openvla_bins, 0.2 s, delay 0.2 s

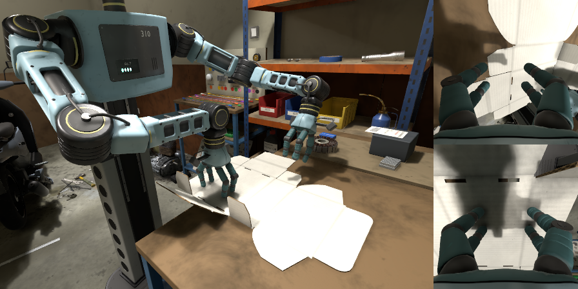R 2 125 710, 6 92 39, -72 -23 65, 69, tips 19 -43 131, 19 42 131, -19 43 131, -19 -43 131. L 252 36 742, -27 96 3, -63 -15 -76, 58, tips 18 37 131, 19 -37 131, -19 -37 131, -19 37 131. Base. Camera 1257, -6 -92 -39

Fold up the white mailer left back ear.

128 128 129 109 136 112 158 128 128 128 128 128 128 128 128 128 128 128 128 123 124 132 110 136 110 133 128 128 128 128 128 128 128 128 128 128 128 128 128 128 128
